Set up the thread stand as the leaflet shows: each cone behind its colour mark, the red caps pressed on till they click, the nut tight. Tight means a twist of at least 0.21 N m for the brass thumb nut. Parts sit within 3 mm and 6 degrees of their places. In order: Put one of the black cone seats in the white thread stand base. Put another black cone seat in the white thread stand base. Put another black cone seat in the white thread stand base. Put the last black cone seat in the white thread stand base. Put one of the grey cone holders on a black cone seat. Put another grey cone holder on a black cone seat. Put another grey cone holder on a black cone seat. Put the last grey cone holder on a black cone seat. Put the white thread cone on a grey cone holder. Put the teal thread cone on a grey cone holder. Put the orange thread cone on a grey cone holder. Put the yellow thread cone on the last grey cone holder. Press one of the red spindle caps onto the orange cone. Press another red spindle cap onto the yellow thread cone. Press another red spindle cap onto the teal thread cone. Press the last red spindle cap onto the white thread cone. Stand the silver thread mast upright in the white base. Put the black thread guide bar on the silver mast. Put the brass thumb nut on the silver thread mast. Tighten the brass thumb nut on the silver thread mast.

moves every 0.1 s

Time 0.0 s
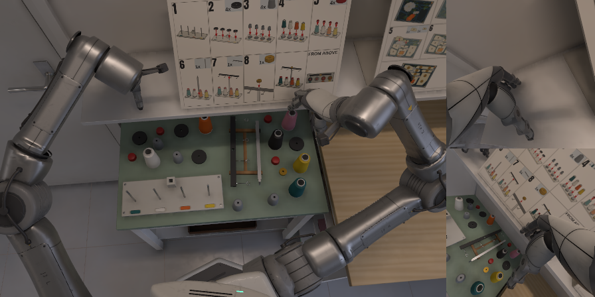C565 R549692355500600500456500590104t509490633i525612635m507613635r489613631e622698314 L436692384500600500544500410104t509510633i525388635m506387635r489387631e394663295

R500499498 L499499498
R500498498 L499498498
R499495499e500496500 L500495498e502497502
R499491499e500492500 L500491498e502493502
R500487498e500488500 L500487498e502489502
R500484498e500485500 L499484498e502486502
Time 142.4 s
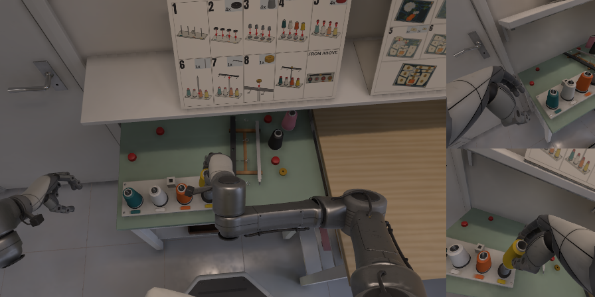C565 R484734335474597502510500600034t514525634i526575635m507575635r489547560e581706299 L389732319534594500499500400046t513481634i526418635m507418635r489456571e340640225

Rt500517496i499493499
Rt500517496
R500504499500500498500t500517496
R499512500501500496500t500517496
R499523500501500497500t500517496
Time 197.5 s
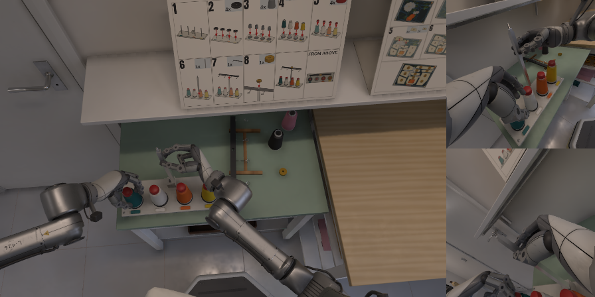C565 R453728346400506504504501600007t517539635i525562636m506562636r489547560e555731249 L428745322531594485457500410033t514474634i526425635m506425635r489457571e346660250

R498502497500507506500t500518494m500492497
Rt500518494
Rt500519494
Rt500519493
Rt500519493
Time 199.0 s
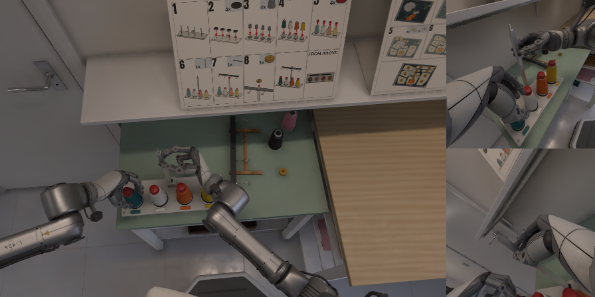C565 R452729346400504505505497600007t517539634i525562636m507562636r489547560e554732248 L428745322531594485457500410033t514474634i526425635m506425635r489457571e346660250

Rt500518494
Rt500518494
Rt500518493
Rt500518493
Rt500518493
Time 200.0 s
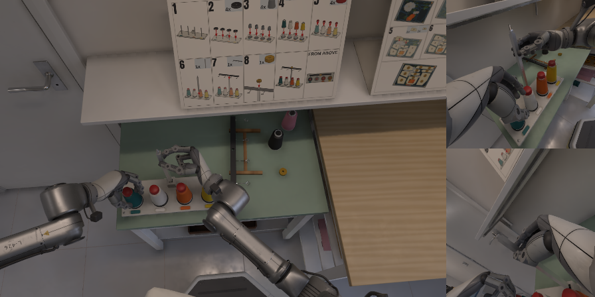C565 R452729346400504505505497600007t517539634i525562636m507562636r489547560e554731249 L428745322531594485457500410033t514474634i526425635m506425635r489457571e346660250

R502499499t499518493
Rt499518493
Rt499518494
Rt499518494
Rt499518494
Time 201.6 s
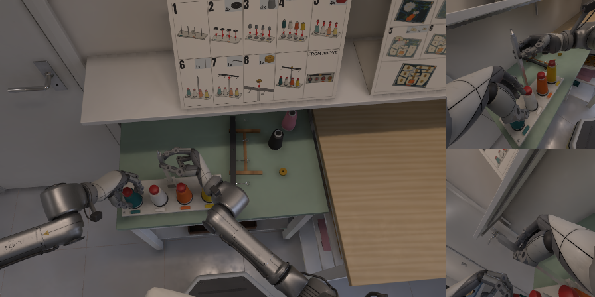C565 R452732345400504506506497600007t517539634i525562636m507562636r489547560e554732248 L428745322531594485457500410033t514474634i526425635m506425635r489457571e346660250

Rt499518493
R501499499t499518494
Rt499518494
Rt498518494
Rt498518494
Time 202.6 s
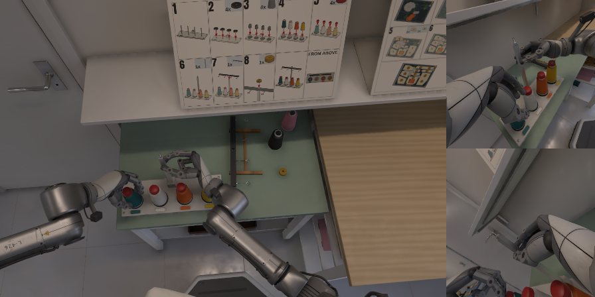C565 R452737346400504506506497600007t517539634i525562636m507562636r489547560e554732248 L428745322531594485457500410033t514474634i526425635m506425635r489457571e346660250

R501509499t499509497i500496498m500496498
R501504499t500500501i500499500m500499500
R501501499t500499500i500501500m500501500
R501501499
Rt500500499i500501500m500501500
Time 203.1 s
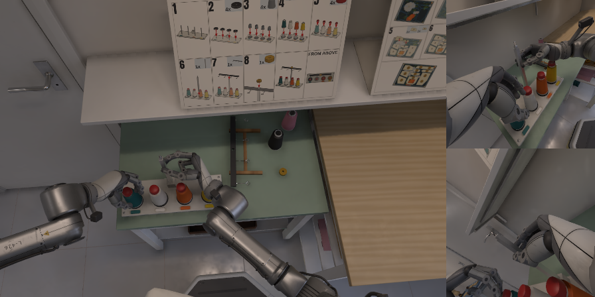C565 R452740346400504507506497600010t516537635i526564636m507563636r489547560e553731248 L428745322531594485457500410033t514474634i526425635m506425635r489457571e346660250

Ri500501500m500501500
Rt499496500i499505500m500505500
Rt499492499i500508499m500508499r500498505
Rt499493500i500507500
Rr500499506
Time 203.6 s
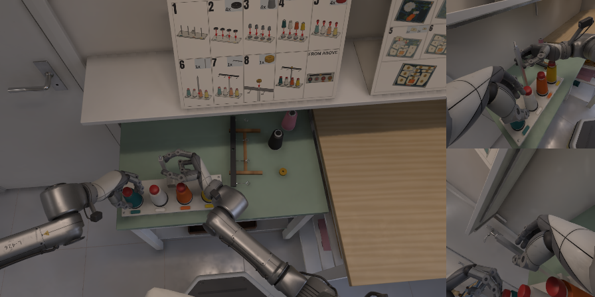C565 R452740346400504507506497600025t515530634i525572635m507571635r489545565e553731248 L428745322531594485457500410033t514474634i526425635m506425635r489457571e346660250

Rt500499500i500501500r500499506
Rr500499505
Rr500499504
hold
R503498499 L499499499
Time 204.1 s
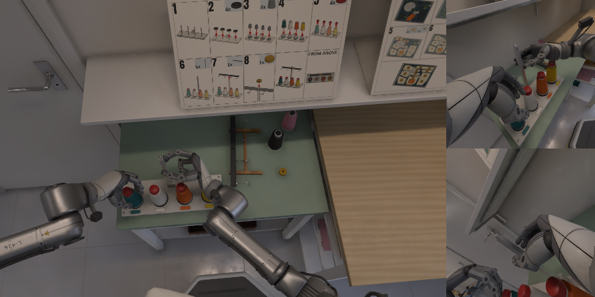C565 R452740346400504507506497600026t515530634i525572635m507572635r489544571e553731248 L428745322531594485457500410033t514474634i526425635m506425635r489457571e346660250

R512497499 L492497498501500503500
R523497499500499499500t500498500i500502500m500502500 L483496497503500505500
R533498501500495496500 L471497495504500507500
R538500504501490492500m500502500 L461498494505500509500
R535504509502487490500t500499500 L455499494505500511500
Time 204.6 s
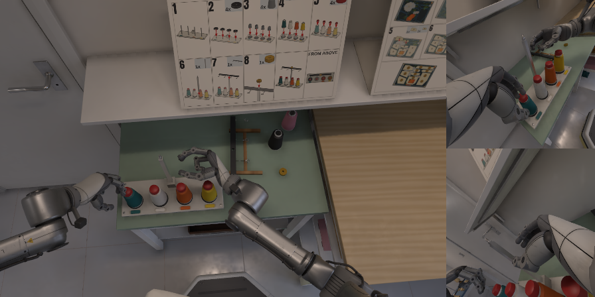C565 R467740346401513497496496600030t515528634i525574635m507574635r489544571e572729255 L412744321519598492457501410033t514474634i526425635m506425635r489457571e343654244

R529509511503486489500 L452498494505500512500
R525511512504486488500 L453498494504500511500
R523511512505486488500 L457499494504500510500
R521511513505486488500 L468501495504500508500
R520512513506486488500 L480503497503500506500
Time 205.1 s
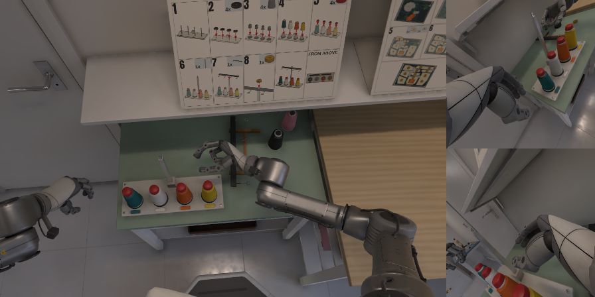C565 R479747352410535475470492595030t515527634i525574635m507574635r489544571e596709285 L390744319502600499457500410033t514474634i526425635m506425635r489457571e341645234

R519512512507486489500 L491502498
R518512512507486489500e500457546
R517512512508486488500
R516513511509487488500
R515512510509487489500
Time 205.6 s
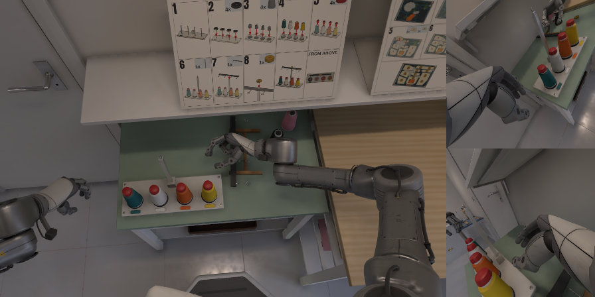C565 R489756358427557462446488583030t515527634i525574635m507574635r489544571e597688307 L388745319500600500457500410033t514474634i526425635m506425635r489457571e341645233

R514512509509487489500
R513512509510488489500 L501499499
R512512509510488490500
R511511509510488490500
R511511508511488490500
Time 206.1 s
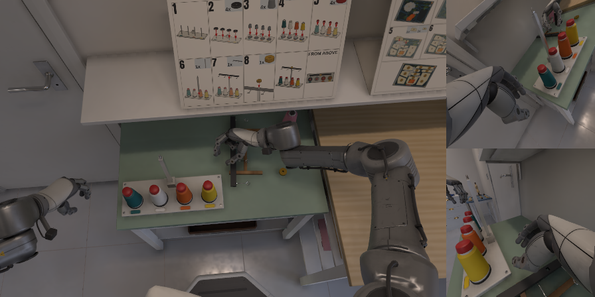C565 R495763362447574460428486568030t515527634i525574635m507574635r489544571e589678318 L388745319500600500457500410033t514474634i526425635m506425635r489457571e341645233

R510511507511488490500
R509510508511488491500
R508509508511487491500
R507508508511487491500
R506507508511488491500
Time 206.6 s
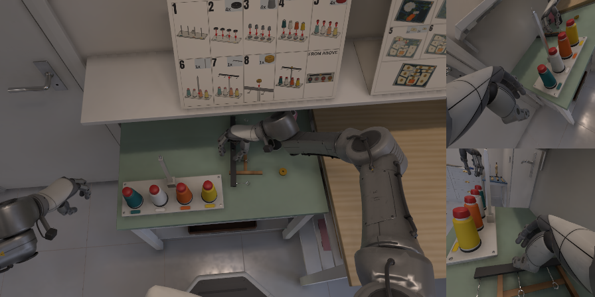C565 R501770368472591468411488544030t515527634i525574635m507574635r489544571e581674323 L388745319500600500457500410033t514474634i526425635m506425635r489457571e341645233

R505506507511488491500
R505505507511487491500
R504504506510487492500
R503504506511487492500
R502503504511487493500
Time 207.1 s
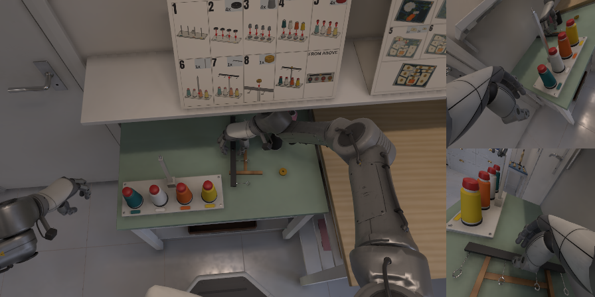C565 R504774372493598483402497520030t515527634i525574635m507574635r489544571e574670327 L388745319500600500457500410033t514474634i526425635m506425635r489457571e341645233

R503503502512487495500
R502502501511487496500
R501502499509490497500
R501501499507493499500
R501500499504496500500
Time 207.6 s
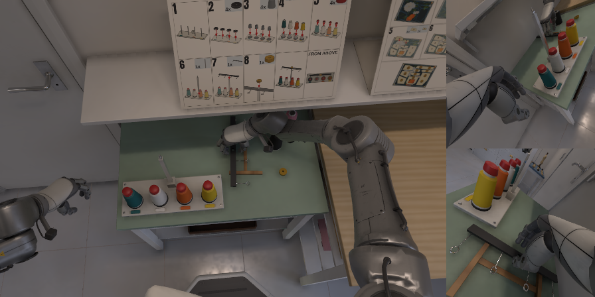C565 R504776374500600500400500501030t515527634i525574635m507574635r489544571e572669328 L388745319500600500457500410033t514474634i526425635m506425635r489457571e341645233

R501499499
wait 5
L502499499
hold
hold
R501500499
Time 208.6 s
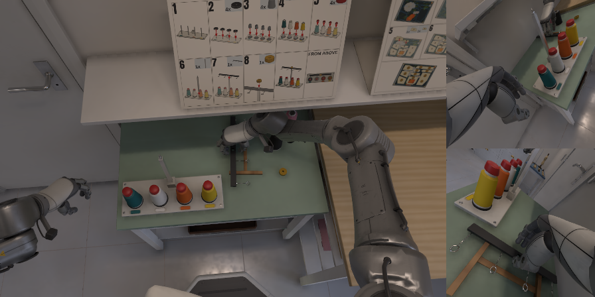C565 R504776374500600500400500501030t515527634i525574635m507574635r489544571e573669328 L388745319500600500457500410033t514474634i526425635m506425635r489457571e341645233

R501506499
R502511499t500501500i500499500m500498500
R501513499t501504500i500495500m500495500
R501511499m500495500
R501506499t501504500i500495500m500495500
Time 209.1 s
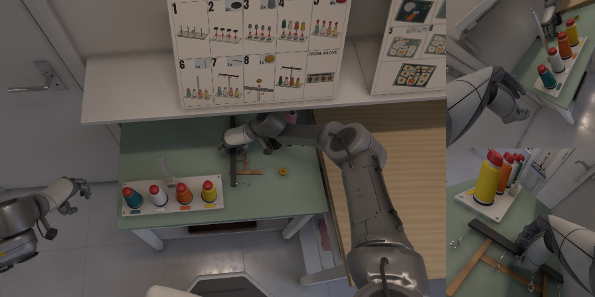C565 R505781374500600500400500501025t515530634i525571635m507571636r489544571e570674326 L388745319500600500457500410033t514474634i526425635m506425635r489457571e341645233

R501501499t500503500i500495500m500495500
Rt500503501i500495500m500495500
Rt500503501i500495500m500494500
Rt500503499i500499499m500498499
Rt501511496i499496498m499495497r500500498
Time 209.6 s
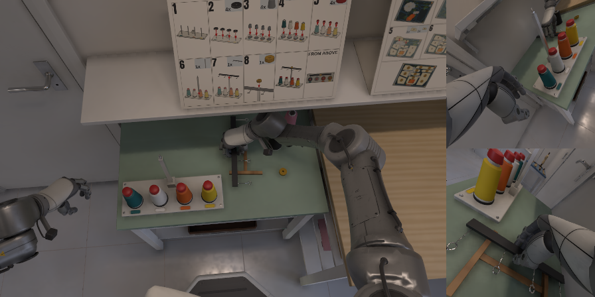C565 R505782374500600500400500501017t515532635i526565636m507565636r489544571e570675326 L388745319500600500457500410033t514474634i526425635m506425635r489457571e341645233

Rt502519493i499493497m499493495r500500497
Rt502520493i498491497m499491496r500500497
Rt502519494i498490497m500490496r500500497
Rt501518494r500500497
R501498499t501518494i499490497r500500497
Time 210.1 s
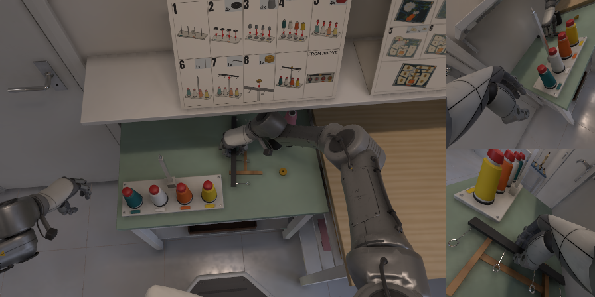C565 R505782374500600500400500501015t516534634i525565635m507565635r489544567e570675325 L388745319500600500457500410033t514474634i526425635m506425635r489457571e341645233

R501492499500501500500t501518494r500500497
R501485496500503500500t501518494r500501497
R503479487501508501500t501518494r500501497
R505476477501513501500t501518494r500501497
R505473471501515502500t501518494r500501498
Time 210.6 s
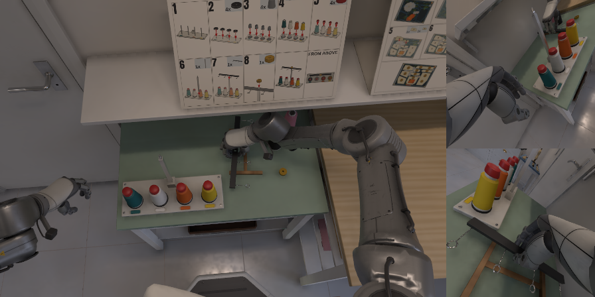C565 R506774369500600501401500513015t516534634i526565635m507565635r489545562e580666327 L388745319500600500457500410033t514474634i526425635m506425635r489457571e341645233

R504472469501514502500t501518494
R503472468501513501500t501518494r500502499
R501471469501513501500t501518494
R499470471501513501500t501518494
R496469472500513500500t501518494
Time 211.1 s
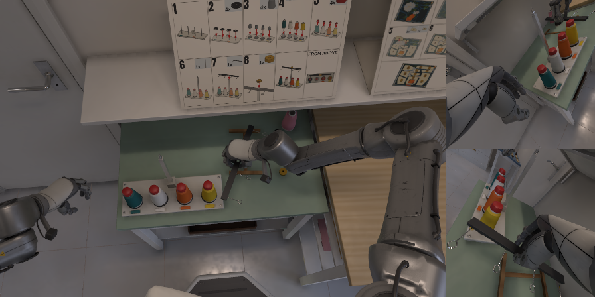C565 R506758353498600504408497538015t516534634i526565635m507565635r489547560e596654324 L388745319500600500457500410033t514474634i526425635m506425635r489457571e341645233

R493467475499513500500t501518494
R489467479499513500500t501518494
R485466483498514499500t501518494
R482466486497514499500t501518494
R478467490497514499500t501518494e477478512
